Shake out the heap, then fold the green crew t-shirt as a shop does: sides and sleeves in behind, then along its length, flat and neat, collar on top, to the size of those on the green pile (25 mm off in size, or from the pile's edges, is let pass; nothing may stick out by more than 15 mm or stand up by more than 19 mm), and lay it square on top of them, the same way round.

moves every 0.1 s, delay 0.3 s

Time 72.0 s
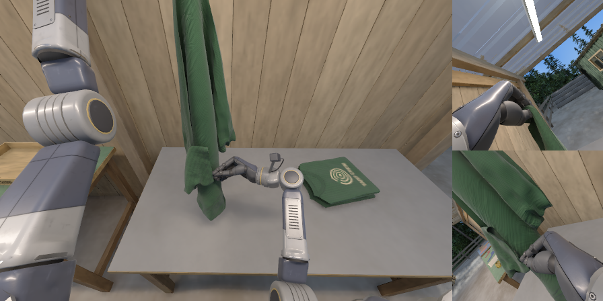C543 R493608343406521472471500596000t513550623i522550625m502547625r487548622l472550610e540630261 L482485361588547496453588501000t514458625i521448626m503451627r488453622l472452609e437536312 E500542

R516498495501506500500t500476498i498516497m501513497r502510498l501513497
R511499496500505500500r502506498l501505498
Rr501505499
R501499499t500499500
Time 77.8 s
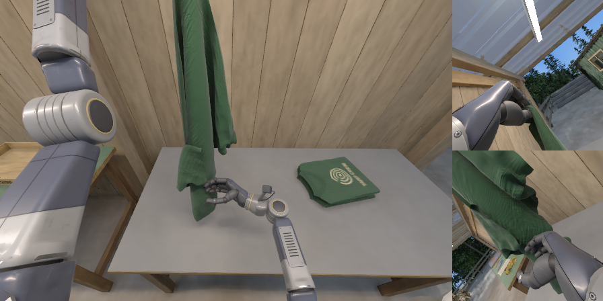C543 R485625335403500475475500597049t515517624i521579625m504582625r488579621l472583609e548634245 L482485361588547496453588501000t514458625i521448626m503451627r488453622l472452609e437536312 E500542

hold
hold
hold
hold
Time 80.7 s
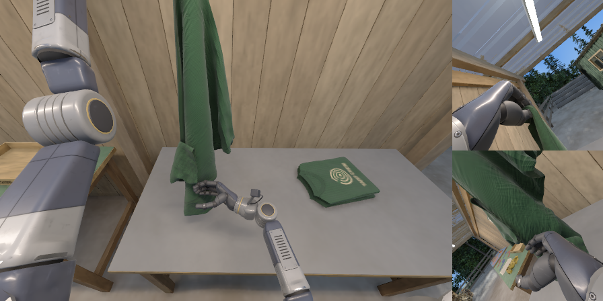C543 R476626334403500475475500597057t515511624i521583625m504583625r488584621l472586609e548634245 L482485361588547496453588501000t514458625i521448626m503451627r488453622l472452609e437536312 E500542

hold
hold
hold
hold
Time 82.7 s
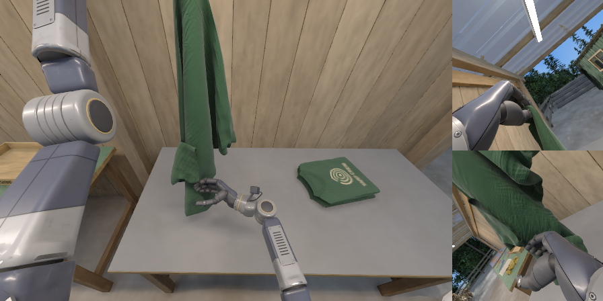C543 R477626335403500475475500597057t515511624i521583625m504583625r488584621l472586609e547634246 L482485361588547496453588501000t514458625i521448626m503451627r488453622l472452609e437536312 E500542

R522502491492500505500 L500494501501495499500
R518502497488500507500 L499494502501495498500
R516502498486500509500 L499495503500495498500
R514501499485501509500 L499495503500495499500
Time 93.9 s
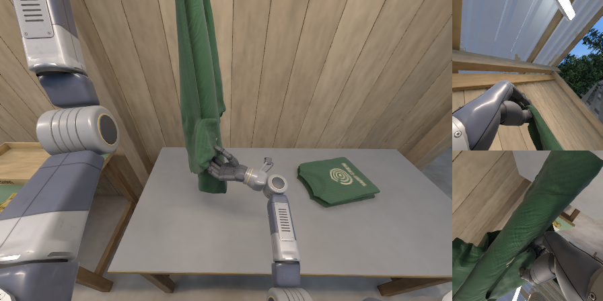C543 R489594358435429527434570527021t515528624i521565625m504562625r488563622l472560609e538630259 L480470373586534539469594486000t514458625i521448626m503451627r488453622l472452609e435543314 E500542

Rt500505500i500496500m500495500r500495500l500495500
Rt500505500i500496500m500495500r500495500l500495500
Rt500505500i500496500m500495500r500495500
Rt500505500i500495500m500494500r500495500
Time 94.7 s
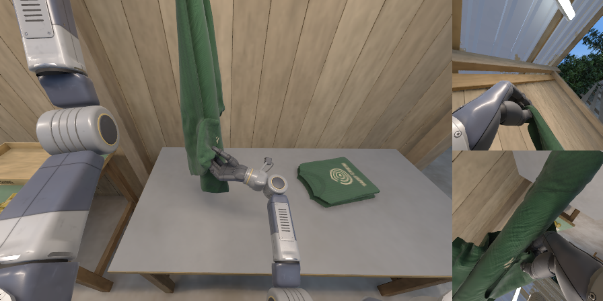C543 R489595358435429527434570527001t515537625i521555626m504551626r488551622l472549609e538630259 L480470373586534539469594486000t514458625i521448626m503451627r488453622l472452609e435543314 E500542

Rt502522492i498489496m501492496
Rt504536484i498484492m502489494
Rt506545477i498479489m502486492
Rt506544477
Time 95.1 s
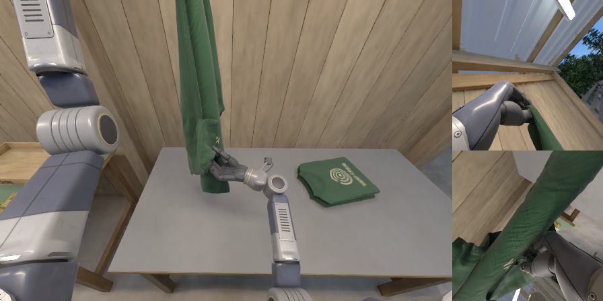C543 R489595358435429527434570527000t515536626i522551626m503550627r488547622l472549609e538630259 L480470373586534539469594486000t514458625i521448626m503451627r488453622l472452609e435543314 E500542

hold
hold
hold
hold
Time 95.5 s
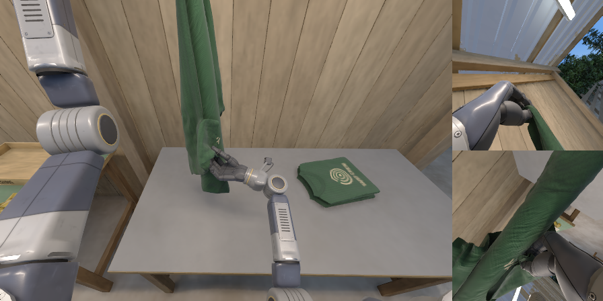C543 R489595358435429527434570527000t516540625i521552626m504550627r488547622l472549609e538630259 L480470373586534539469594486000t514458625i521448626m503451627r488453622l472452609e435543314 E500542

hold
hold
hold
hold
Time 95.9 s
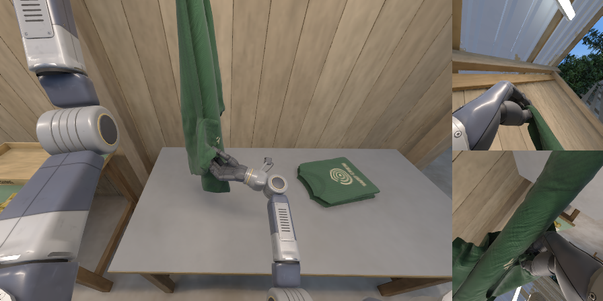C543 R489595358435429527434570527000t516541625i521552626m503549627r488547622l472549609e538630259 L480470373586534539469594486000t514458625i521448626m503451627r488453622l472452609e435543314 E500542

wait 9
R504499498502500498500 L499500497500499501500
R508498498505501496500 L497501497499498501500
R511495498507501494500 L494503497498496501500
R514494498509501492500 L492505496498495502500
R518492497511501490500 L489506495497495502500
R520491497513501489500e498497512 L488507495497494502500
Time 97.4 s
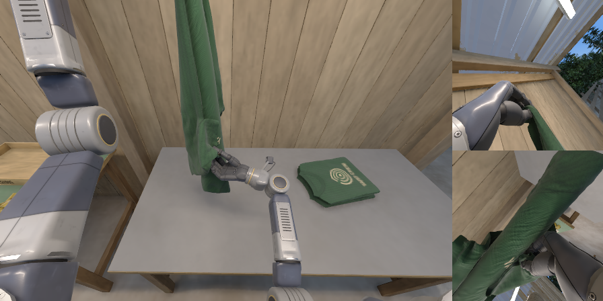C543 R491594358433430525436571530000t516541625i521552626m503549627r488547622l472549609e538630259 L479471373585535540468594485000t514458625i521448626m503451627r488453622l472452609e434544314 E500542

R520490498513501488500 L488508495497493503500
R519490498513501488500 L488509496497493503500
R519489498513502488500 L488508495497494503500
R519488498513502488500 L488509495497494503500
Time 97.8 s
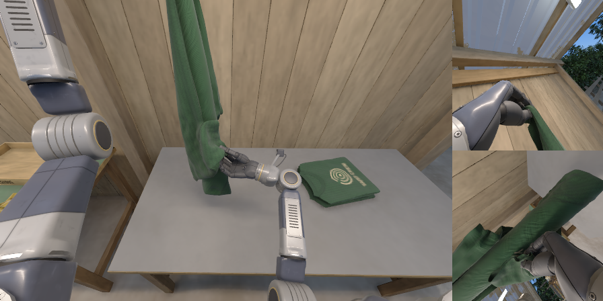C543 R498592357424437515447573543000t516541625i521552626m503549627r488547622l472549609e538629263 L474474372580539545467592479000t514458625i521448626m503451627r488453622l472452609e430547313 E500542

R519487498513501488500 L488509495496493503500
R519487499513501488500 L488510495496493503500
R518486499514501488500 L488510495497494503500
R517486498514501488500 L488510496497494503500
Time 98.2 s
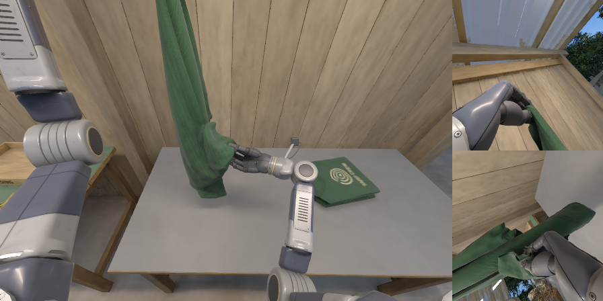C543 R506587356414450505462572559000t516541625i521552626m503549627r488547622l472549609e540628268 L468478371574544551466589471000t514458625i521447626m503451627r488453622l472452609e424550312 E500542

R517485498513502489500 L488510496497493503500e486507494
R517484498513502489500t505539478 L489511495497493502500
R516484498513501488500 L488512494497493502500
R515484498513501488500 L488512495496494503500
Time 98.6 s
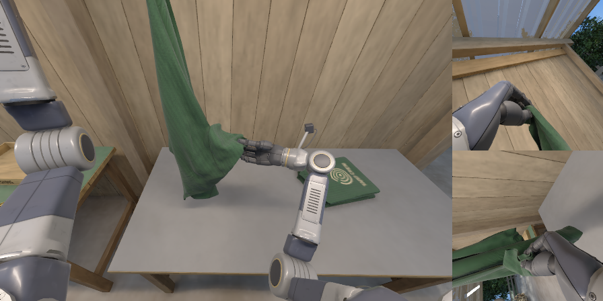C543 R513582356406467498476564573000t516541625i521552626m503549627r488547622l472549609e542625275 L462483370566550556466586463000t514458625i521447626m503451627r488453622l472452609e419553310 E500542

R515484498513502488500 L488511495496494503500
R515484499513502488500 L488512495497493503500
R515483499513501488500 L488513495497493503500
R514483498513501488500 L488512495497494503500
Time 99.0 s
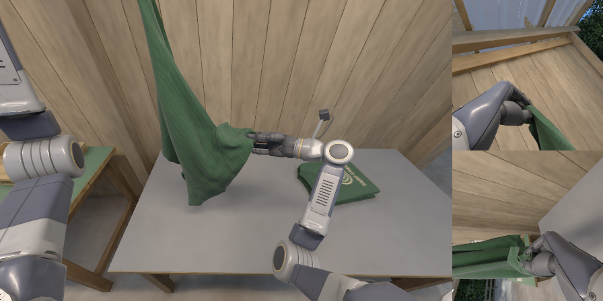C543 R520576356401485495488551585000t515542625i521552626m503550627r488547622l472549609e545622282 L456489369558556559467583455000t514458624i521447626m503451626r488453622l472452609e414556308 E500542

R514482498513502489500 L488513495496494503500
R514481499513502489500 L488514495496493503500
R513480499513501488500 L489514495497493503500
R513479499514501488500 L488515495497493503500
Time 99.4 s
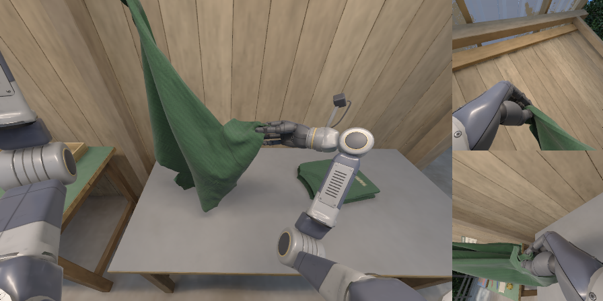C543 R526570356400504497498534594000t515542625i522552626m503550627r488547622l472549609e549617288 L450495368550561562468579448000t514458624i521447626m503451626r488453622l472452609e409559305 E500542

R513478499514501488500 L488516495497494502500
R512478500513502488500 L488516495497494502500
R512477500513502489500 L489517495496493503500
R512476500513501489500 L488517494496493503500
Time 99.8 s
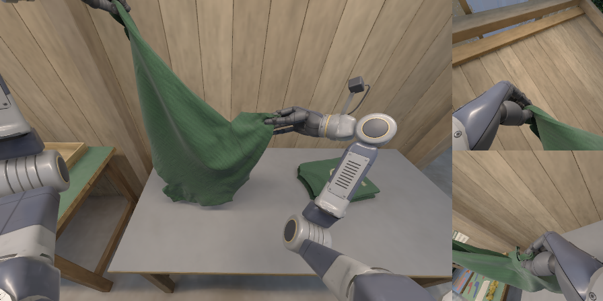C543 R532562356403523501505514599000t515542625i522552626m503550627r488547622l472549609e553612295 L444502367540566564471575440000t515457624i521447626m503452626r488453622l472452609e405563303 E500542

R512476500513501488500 L488517494497494503500
R511475500513502488500 L488518495497494503500
R510475500513502489500 L488519495496493503500
R510475500514501489500 L488519494496493503500e491511490
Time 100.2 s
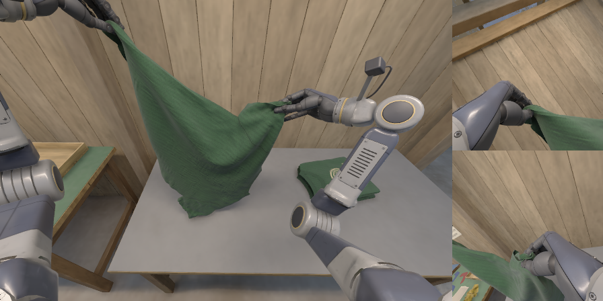C543 R538553357408539510508493599000t515542625i522552626m503550627r488547622l472549609e558605301 L438510365531571564475571434000t515457624i521447626m503452626r488453622l472452609e402567300 E500542

R510474501514501488500 L488519494497493503500
R510474501513502488500 L488519494497493503500
R509476500512502490500 L490517495497494502500
R507479500510501491500 L491515496497495502500
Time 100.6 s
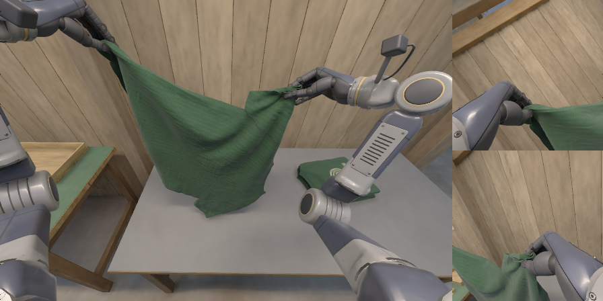C543 R542543358417552521506472596000t515542625i522552626m503550627r488547622l472549609e563597305 L432519363522575563479566428000t515457624i521447626m503452626r488453622l472452609e399572296 E500542

R505484500508501493500 L493512496498497502500
R504489500506501496500 L495508497499498501500m502512493
R502494499503500498500
R501497498 L500500498499499500500
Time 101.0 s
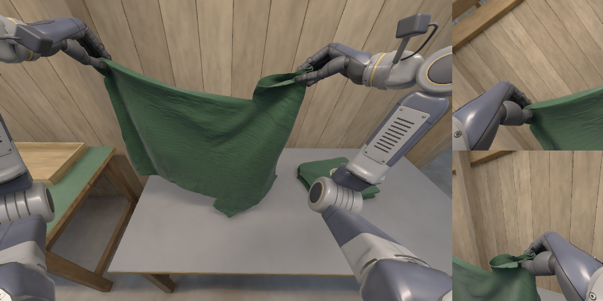C543 R546533360427560532502455589000t515542625i522552626m503550627r488547622l472549609e568589309 L427527362513578561484562423000t515457624i521447626m503452626r488453622l472452609e396576293 E500542

hold
hold
hold
hold
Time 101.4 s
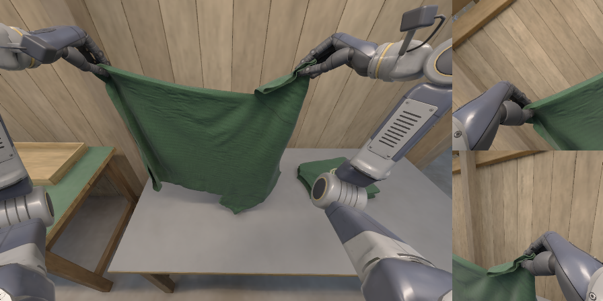C543 R547530360430562536500450587000t515542625i522552626m503550627r488547622l472549609e569587309 L425530361511579560485561422000t516457624i522447626m506451627r488453622l472452609e396578292 E500542

L501499499
hold
L501499499
hold
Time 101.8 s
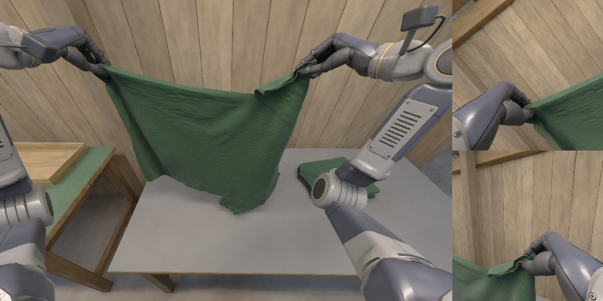C543 R547530360430561536500450587000t515542625i522552626m503550627r488547622l472549609e569587309 L425530361511579560485561422000t516457624i522447626m506451627r488453622l472452609e396578292 E500542

hold
L500499498501500500500
hold
hold
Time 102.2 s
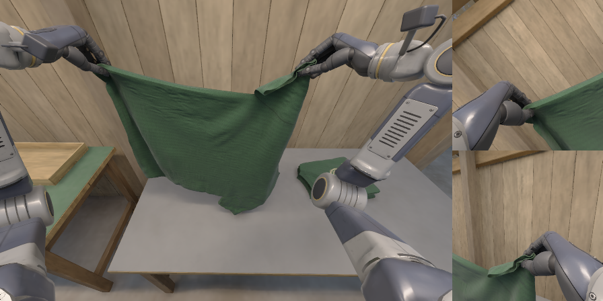C543 R547530360430561536500450587000t515542625i522552626m503550627r488547622l472549609e569587309 L426530361511579560485561422000t516457624i522447626m506451627r488453622l472452609e396577292 E500542

hold
hold
hold
hold
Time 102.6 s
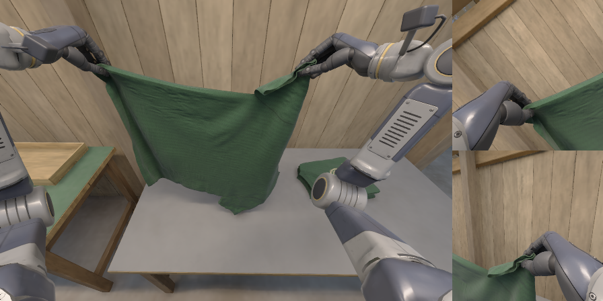C543 R547530360430561536500450587000t515542625i521552626m503550627r488547622l472549609e569587309 L425530361511579560485561422000t516457624i522447626m506451627r488453622l472452609e396578292 E500542

hold
hold
hold
hold
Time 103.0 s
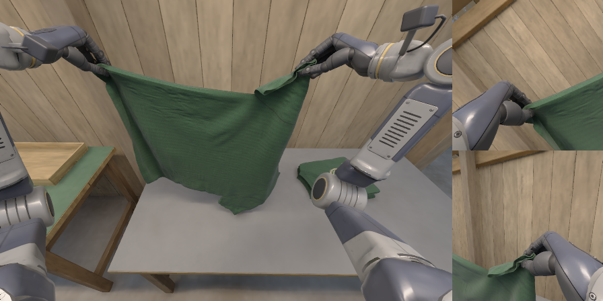C543 R547530360430561536500450587000t515542625i521552626m503550627r488547622l472549609e569587309 L425530361511579560485561422000t516457624i522447626m506451627r488453622l472452609e396578292 E500542

hold
hold
hold
hold
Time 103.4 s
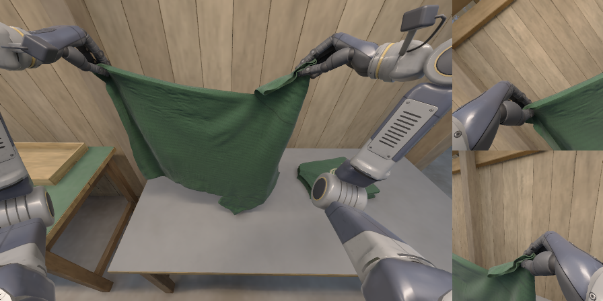C543 R547530360430561536500450587000t515542625i522552626m503550627r488547622l472549609e569587309 L425530361511579560485561422000t516457624i522447626m506451627r488453622l472452609e396578292 E500542

hold
hold
hold
hold
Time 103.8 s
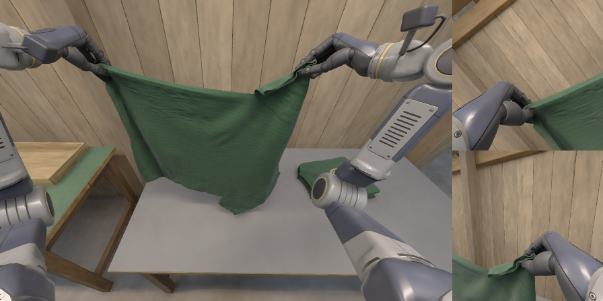C543 R547530360430561536500450587000t515542625i522552626m503550627r488547622l472549609e569587309 L425530361511579560485561422000t516457624i522447626m506451627r488453622l472452609e396578292 E500542

hold
hold
hold
R501489498 L500497499
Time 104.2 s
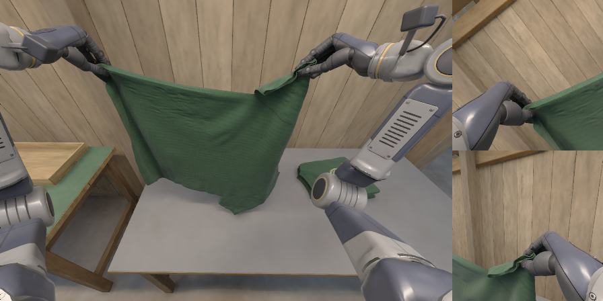C543 R547530360430561536500450587000t515542625i521552626m503550627r488547622l472549609e569587309 L425530361511579560485561422000t516457624i522447626m506451627r488453622l472452609e396578292 E500542

R501478498 L498496499
R501470498 L497495498
R500466498 L497495498
R500468498 L497495498
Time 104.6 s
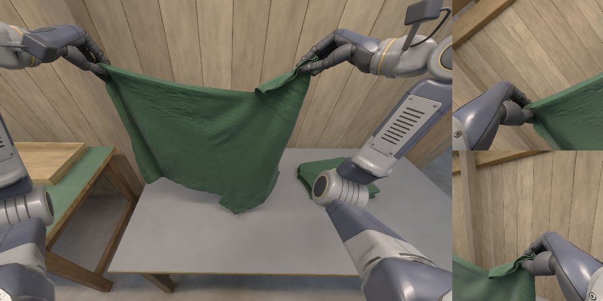C543 R547527360430561536500450587000t515542625i522552626m503550627r488547622l472549609e569586310 L425529362511579560485561422000t516457624i522447626m506451627r488453622l472452609e396578292 E500542

R500476498 L498498498
R501499498 L499511498
R501514500 L500517500
R501482511 L501481510
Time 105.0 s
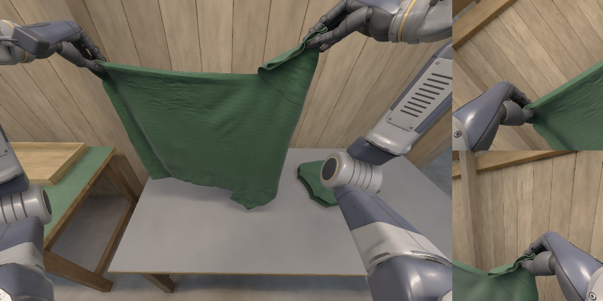C543 R547514360430562536500450587000t515542625i521552626m503550627r488547622l472549609e571573313 L424528362511579560485561422000t516457624i522447626m506451627r488453622l472452609e396576292 E500542

R501440519 L501440518
R501469500 L501470501e499472506
R501532474 L501533475e494536485
R501554469 L500554469e498558481
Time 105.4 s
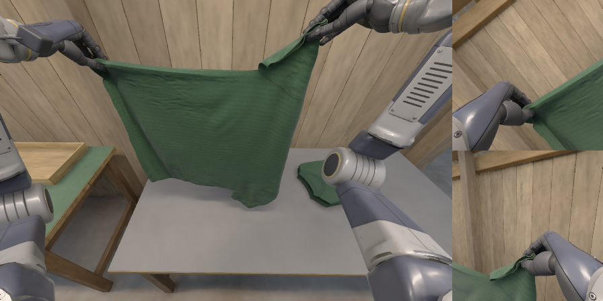C543 R547508364430561535500450587000t515542625i521552626m503550627r488547622l472549609e571570314 L423524365511579560485561422000t516457624i522447626m506451627r488453622l472452609e396576293 E500542

R499504495 L500504495e505508503
R500449524 L500450524
R502456522 L502456521
R503514493 L502514492
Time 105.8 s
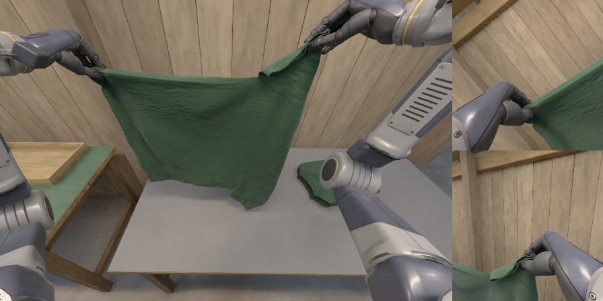C543 R547516358430561536501450587000t515542625i521552626m503550627r488547622l472549609e571574313 L423531359511579561486562423000t516457624i522447626m506451627r488453622l472452609e396580291 E500542

R501557469 L500558469e491558474
R499528480 L499529480e492529483
R498469508 L499470508e500471509
R500465514 L501466514e502466513
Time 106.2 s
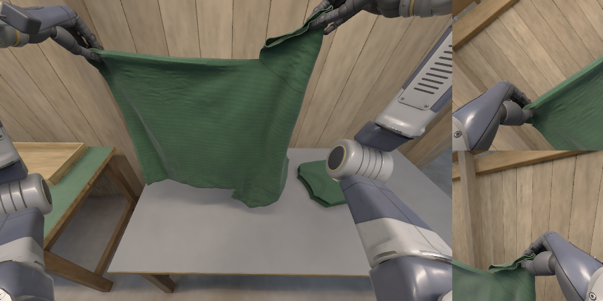C543 R547511360430562536501450587000t515542625i521552626m503550627r488547622l472549609e571564314 L423526361511579560485561422000t516457624i522447626m506451627r488453622l472452609e397571294 E500542

R502504502 L503504502
R503519495 L502520495
R501509495 L500509495
hold
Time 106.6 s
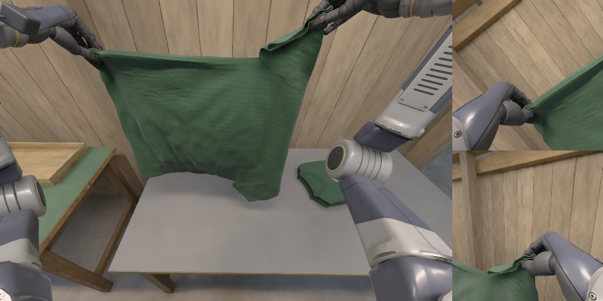C543 R547507362430562536500450587000t515542625i521552626m503550627r488547622l472549609e572565315 L424523363511579560485561422000t516457624i522447626m506451627r488453622l472452609e396570294 E500542

hold
hold
hold
hold
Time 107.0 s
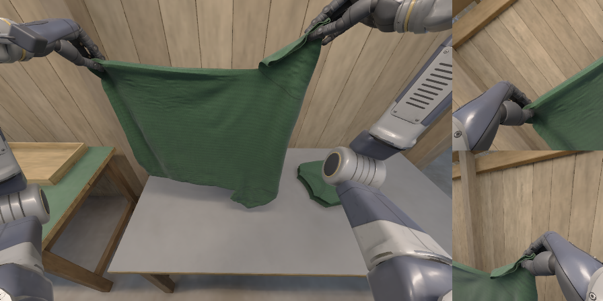C543 R547511360430561536501450587000t515542625i521552626m503550627r488547622l472549609e571570314 L424527361511579560485561422000t516457624i522447626m506451627r488453622l472452609e395575292 E500542

hold
R501499498
hold
hold
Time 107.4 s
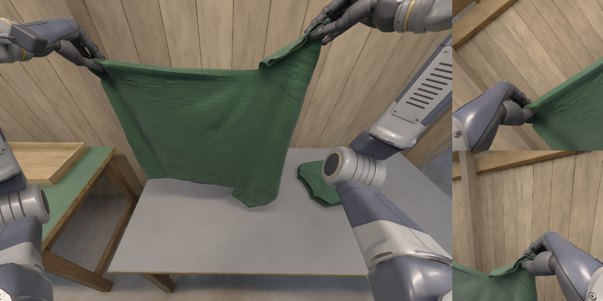C543 R547511360430561536500450587000t515542625i521552626m503550627r488547622l472549609e571569314 L424527362511579560485561422000t516457624i522447626m506451627r488453622l472452609e395575292 E500542

R502499498
hold
hold
hold
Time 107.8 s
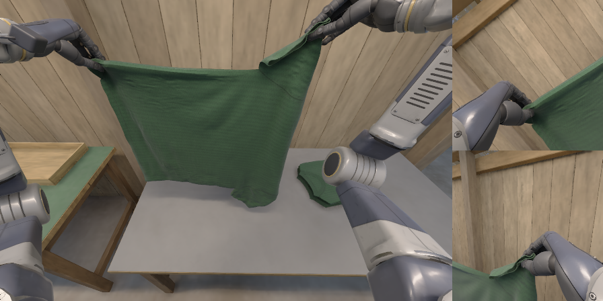C543 R547511360430561536500450587000t515542625i521552626m503550627r488547622l472549609e571569314 L424527362511579560485561422000t516457624i522447626m506451627r488453622l472452609e395575292 E500542

hold
hold
hold
hold
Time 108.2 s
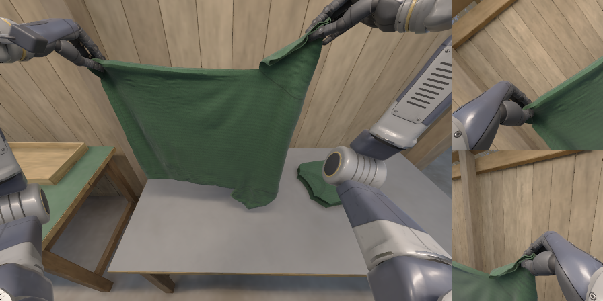C543 R547511360430561536500450587000t515542625i521552626m503550627r488547622l472549609e571569314 L424527362511579560485561422000t516457624i522447626m506451627r488453622l472452609e395575292 E500542

hold
hold
hold
hold
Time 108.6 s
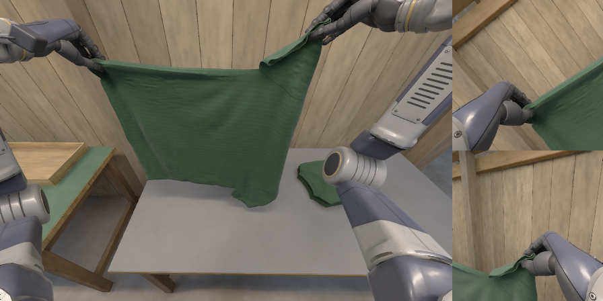C543 R547511360430561536500450587000t515542625i521552626m503550627r488547622l472549609e571569314 L424527362511579560485561422000t516457624i522447626m506451627r488453622l472452609e395575292 E500542

hold
hold
hold
hold
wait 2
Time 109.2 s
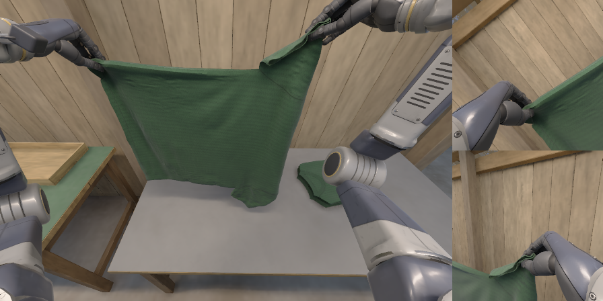C543 R547511360430561536500450587000t515542625i521552626m503550627r488547622l472549609e571569314 L424527362511579560485561422000t516457624i522447626m506451627r488453622l472452609e395575292 E500542

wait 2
B498500500
B491501500
B478502499
B465503499
